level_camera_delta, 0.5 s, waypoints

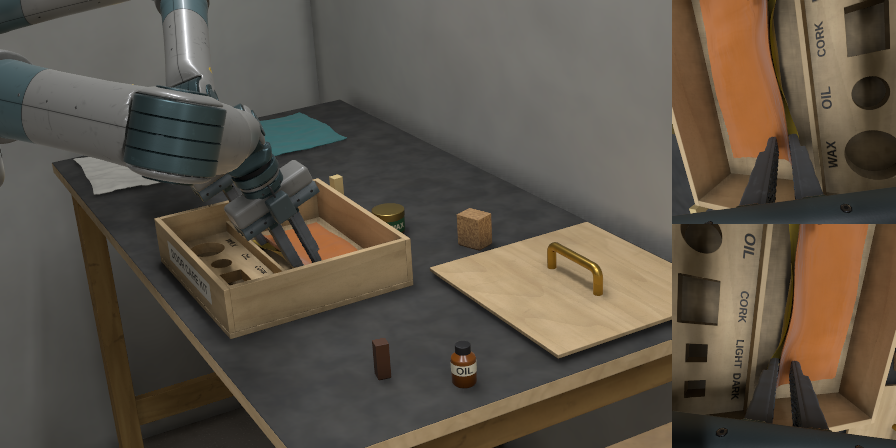R -96 705 1528, 34 93 16, 84 -37 40, 16. L -179 705 1699, 33 93 16, -84 37 -40, 16. Base. Camera 741, -3 38 92, 100 9 0

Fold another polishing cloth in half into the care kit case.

R495492497500500500500 L495492498500500500499 B500500500
